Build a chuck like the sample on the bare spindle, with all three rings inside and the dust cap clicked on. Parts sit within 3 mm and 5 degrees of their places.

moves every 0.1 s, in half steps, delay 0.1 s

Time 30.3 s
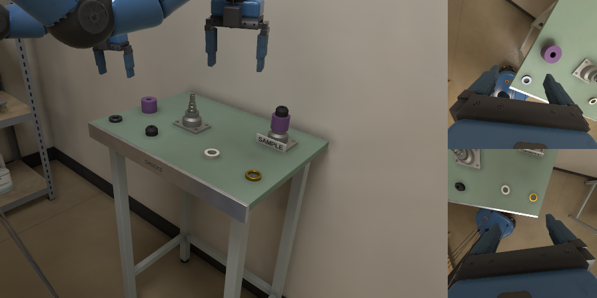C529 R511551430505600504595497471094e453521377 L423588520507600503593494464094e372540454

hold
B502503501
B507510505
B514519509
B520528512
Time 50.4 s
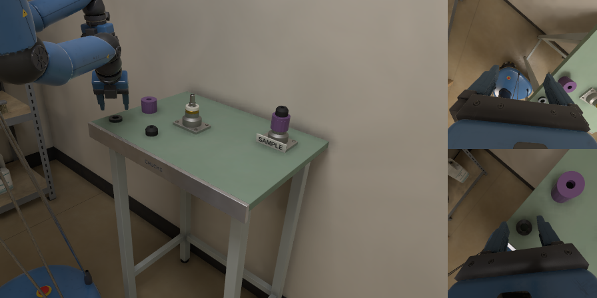C529 R424607501490588547598500521059e417542395 L404588549507600504596494474094e360543479

R500502500
hold
hold
R502514501
R502528501
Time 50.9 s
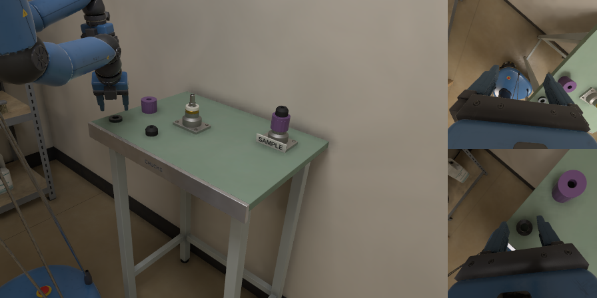C529 R424608501490588547598500521059e417542396 L404588549507600504596494474094e360543479

R500530500
R500524500500500500484
R500516500
R500508500
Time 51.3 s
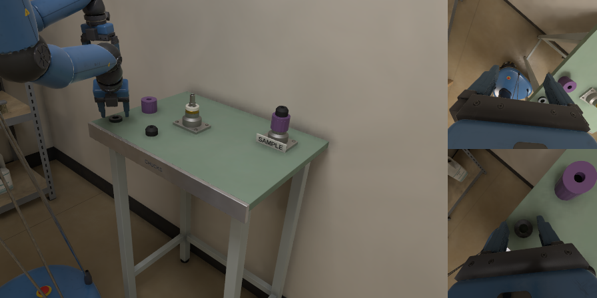C529 R424614501490588547598500521059e417542397 L404588549507600504596494474094e360543479

hold
R500500500
R500500500500500500460
R500500500500500500460
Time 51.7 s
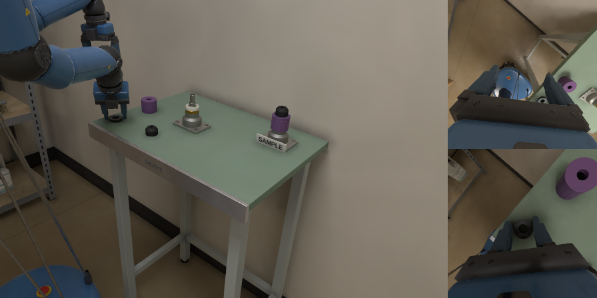C529 R424615501490588547598500521043e417542398 L404588549507600504596494474094e360543479

R500500500500500500490
R500500500500500500490
R503496500500500500490
R513482499500502500500
R526466498500506500500
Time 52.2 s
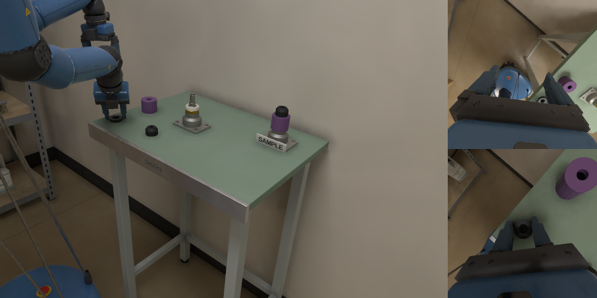C529 R425615501490588547598500521039e417542398 L404588549507600504596494474094e360543479

R551450497500510500500
R577440495500514500500
R591438495500518500500
R597440494500520500500
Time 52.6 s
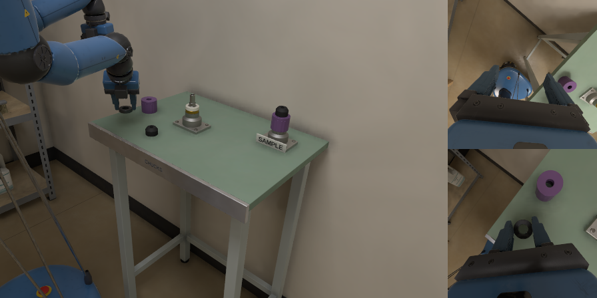C529 R435605500493588548599500514039e419542396 L404588549507600504596494474094e360543479

R599444494500522500500
R601446495500522500500
R603450496498522499500
R604454494498522499500
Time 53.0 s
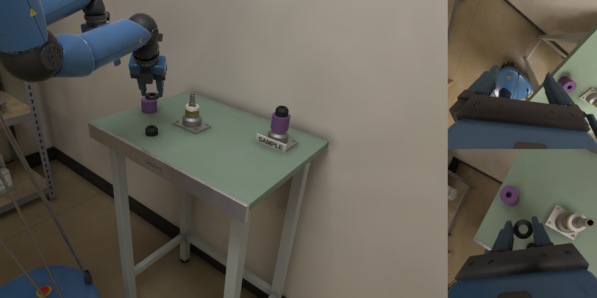C529 R454594499500587549600501500039e423541398 L404588549507600504596494474094e360543479

R602464493500518500500
R597474494501516498500
R571496496501512498500
R541514497
